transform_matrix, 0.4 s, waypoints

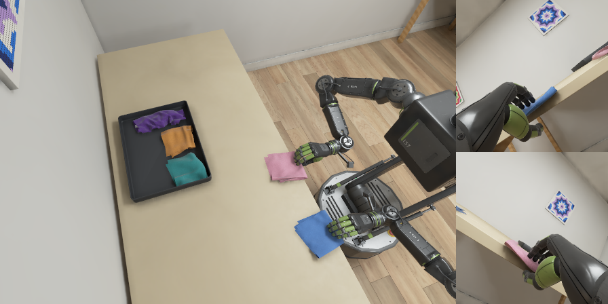R 459 -172 779, 82 0 -57, 57 -2 82, 26, tips 16 26 124, 21 67 125, 4 68 125, -12 66 122, -27 68 109. L 468 123 772, 83 -6 -56, -56 4 -83, 46, tips 15 -16 124, 21 -78 125, 4 -77 125, -13 -77 122, -27 -79 109. Base. Camera 959 274 1835, -18 -49 -85, -94 34 0
right matrix: 0.012 0.568 0.823 0.459 1.000 -0.016 -0.004 -0.172 0.011 0.823 -0.568 0.779; gripper: 0.026; thumb: 0.016 0.026 0.124; index: 0.021 0.067 0.125; middle: 0.004 0.068 0.125; ring: -0.012 0.066 0.122; little: -0.027 0.068 0.109
left matrix: -0.075 -0.559 0.826 0.468 -0.997 0.045 -0.060 0.123 -0.003 -0.828 -0.560 0.772; gripper: 0.046; thumb: 0.015 -0.016 0.124; index: 0.021 -0.078 0.125; middle: 0.004 -0.077 0.125; ring: -0.013 -0.077 0.122; little: -0.027 -0.079 0.109
base: 0.000 0.000 0.000

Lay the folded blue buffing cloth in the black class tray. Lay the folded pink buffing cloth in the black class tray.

right matrix: 0.012 0.576 0.818 0.460 1.000 -0.016 -0.004 -0.172 0.011 0.818 -0.576 0.783; gripper: 0.014; thumb: 0.015 0.033 0.125; index: 0.021 0.060 0.125; middle: 0.004 0.061 0.125; ring: -0.012 0.060 0.122; little: -0.027 0.062 0.109
left matrix: -0.076 -0.562 0.824 0.468 -0.997 0.048 -0.059 0.123 -0.006 -0.826 -0.564 0.767; gripper: 0.045; thumb: 0.015 -0.017 0.124; index: 0.021 -0.077 0.125; middle: 0.004 -0.078 0.125; ring: -0.013 -0.078 0.122
